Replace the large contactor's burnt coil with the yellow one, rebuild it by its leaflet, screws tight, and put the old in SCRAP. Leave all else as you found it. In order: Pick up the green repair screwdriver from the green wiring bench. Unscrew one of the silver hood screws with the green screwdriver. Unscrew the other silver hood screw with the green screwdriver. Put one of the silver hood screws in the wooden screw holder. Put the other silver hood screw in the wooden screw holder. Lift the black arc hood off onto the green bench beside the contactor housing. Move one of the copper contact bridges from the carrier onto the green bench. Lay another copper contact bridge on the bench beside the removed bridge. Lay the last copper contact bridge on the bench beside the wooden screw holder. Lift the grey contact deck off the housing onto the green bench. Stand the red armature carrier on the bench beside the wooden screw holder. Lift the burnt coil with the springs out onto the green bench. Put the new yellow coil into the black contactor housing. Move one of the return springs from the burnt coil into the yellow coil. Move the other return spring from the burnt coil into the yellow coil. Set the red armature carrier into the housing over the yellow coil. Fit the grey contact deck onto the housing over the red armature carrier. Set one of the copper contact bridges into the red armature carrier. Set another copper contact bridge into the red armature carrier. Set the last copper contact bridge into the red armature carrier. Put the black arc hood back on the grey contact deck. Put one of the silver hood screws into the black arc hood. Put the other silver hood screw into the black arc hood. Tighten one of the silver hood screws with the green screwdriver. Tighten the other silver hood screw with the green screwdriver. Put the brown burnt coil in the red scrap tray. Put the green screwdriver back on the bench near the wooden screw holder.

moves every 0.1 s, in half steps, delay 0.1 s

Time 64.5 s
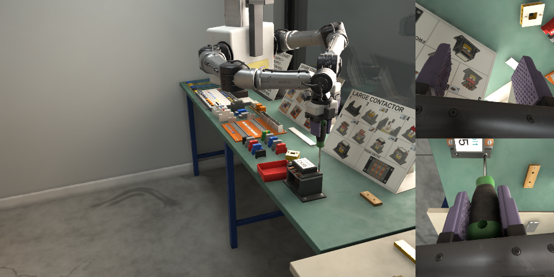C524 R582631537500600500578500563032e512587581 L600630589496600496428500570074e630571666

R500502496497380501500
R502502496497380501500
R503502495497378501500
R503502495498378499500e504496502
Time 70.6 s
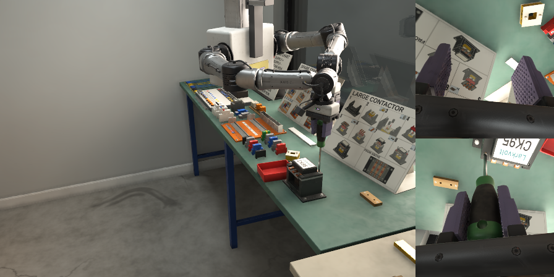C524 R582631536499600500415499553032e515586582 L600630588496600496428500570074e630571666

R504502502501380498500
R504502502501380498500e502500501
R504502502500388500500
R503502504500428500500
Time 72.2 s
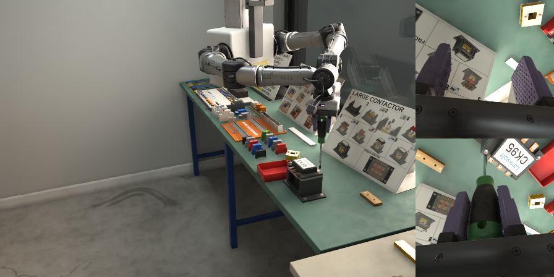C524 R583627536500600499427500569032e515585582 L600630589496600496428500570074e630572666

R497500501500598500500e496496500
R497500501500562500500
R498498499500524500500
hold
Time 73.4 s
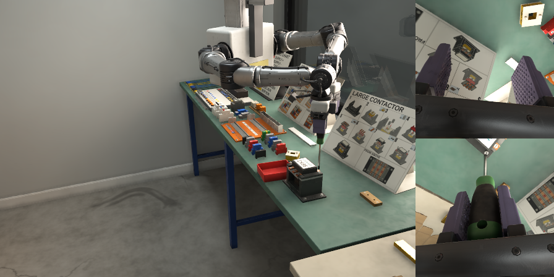C524 R581627537500600499565500576032e512585581 L600630589496600496428500570074e630572666

R501500503500600500500e503496499
R503500504500600500500
R503498504501600498500
R503502504501600498500e497498501
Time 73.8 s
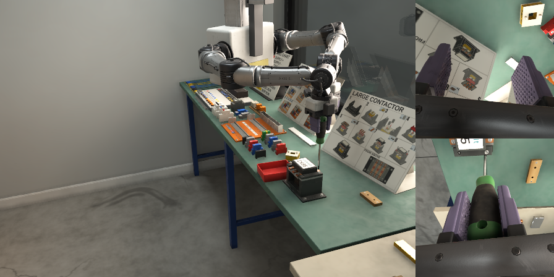C524 R582627538500600500598500521032e512585581 L600630589496600496428500570074e630572666

R502500501500600500500
R503498499500600500500
R504496500500602500500
R503500499500602500500e504498500
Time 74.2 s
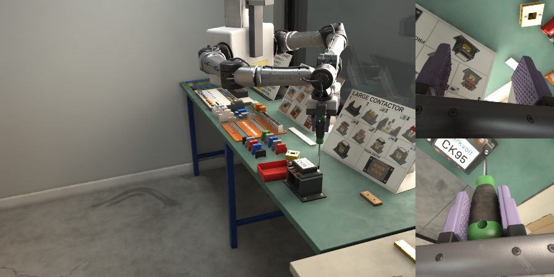C524 R582627538500600500586500449032e513585581 L600630589496600496428500570074e630572666

R503500499500600500500
R504500497500600500500
R503502499500594500500e501498503
R500500500500558500500
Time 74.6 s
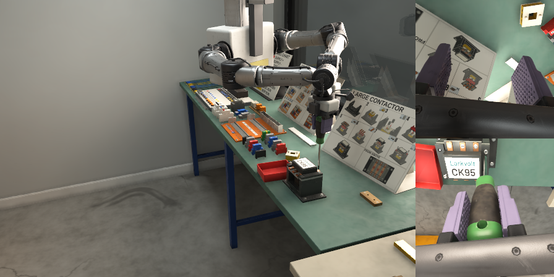C524 R583628538500600500524500403032e514585581 L600630589496600496428500570074e630572666

R499498497500522500500
R501496498
hold
hold
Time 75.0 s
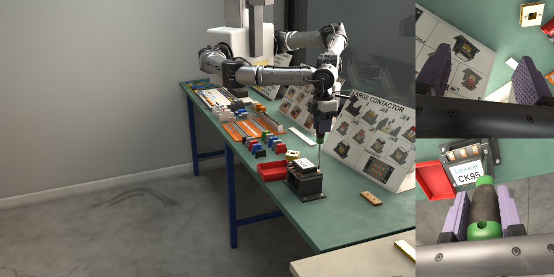C524 R583627537500600500520500402032e514584582 L600630589496600496428500570074e630572666

hold
hold
R499500502
hold
hold
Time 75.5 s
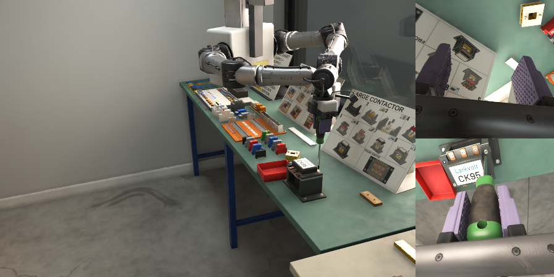C524 R583628538500600500520500402032e514584581 L600630589496600496428500570074e630572666

hold
R501506498
R501514498
R500518500
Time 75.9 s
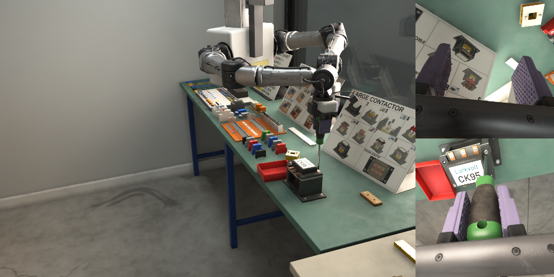C524 R583629537500600500520500402032e514585581 L600630589496600496428500570074e630572666

R500514500500490500500
R499510502500450500500
R498512504498406499500
R496510503498384499500e489500499
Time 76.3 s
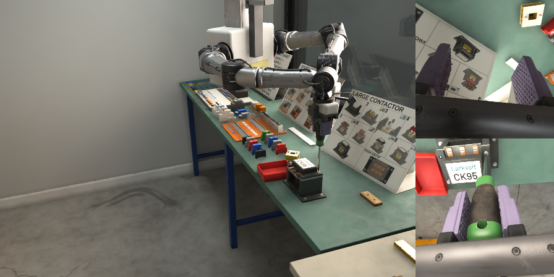C524 R582630538500600500562500422032e514586581 L600630588496600496428500570074e630572666

R496510503500378500500
R495510502500378500500
R495512502500378500500
R496510500501378498500e492504498
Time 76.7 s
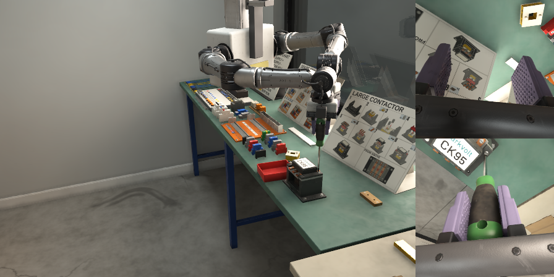C524 R582630538500600499600500500032e512586581 L600630588496600496428500570074e630573666

R497510501502378501500e500498500
R498510499500378500500e501504498
R498510499500378500500e501508498
R498510499502378501500e499502502
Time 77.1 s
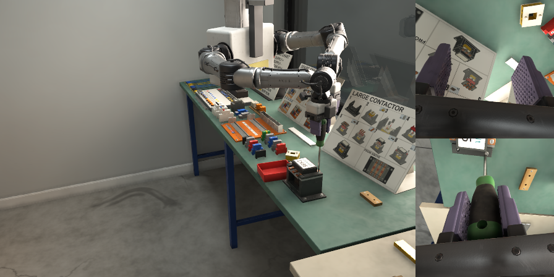C524 R581630537500600499563500578032e512586581 L600630588496600496428500570074e630572666

R498510499502376501500
R500510500502376501500
R500510500502378501500
R500510500501378503500e504502500 Le500502500
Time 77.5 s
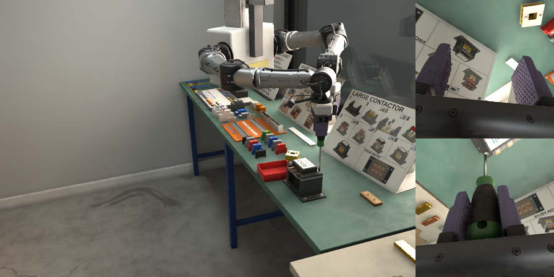C524 R581630536501600500478501598032e513586581 L600630588496600496428500570074e630572666

R500510500501378503500e505498503
R502510501501378503500e507502504
R502510501499378502500e504504502
R501510503499378502500e504502500
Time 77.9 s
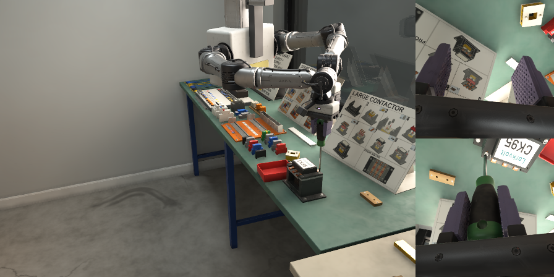C524 R582630536501600500410501544032e514586581 L600630589496600496428500570074e630572666

R501510503499378502500
R501510503501378503500
R501510503499386502500
R499510502499428502500
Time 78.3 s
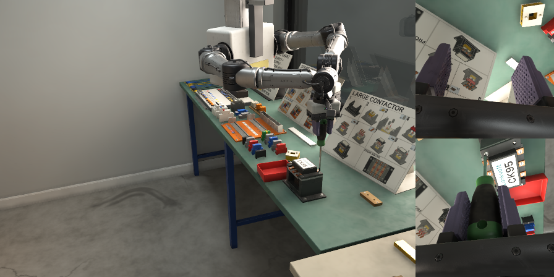C524 R583630536501600500405501469032e515586582 L600630589496600496428500570074e630572666

R497512501499472502500
hold
hold
R498502499
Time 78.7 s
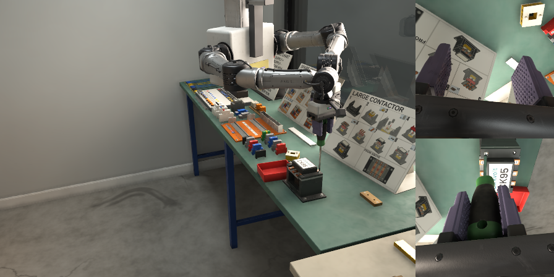C524 R583630536501600500409501458032e515587582 L600630588496600496428500570074e630572666

R496496498499508502500
R496494498499550502500e500492500
R496494498500594500500
R496498498500616500500
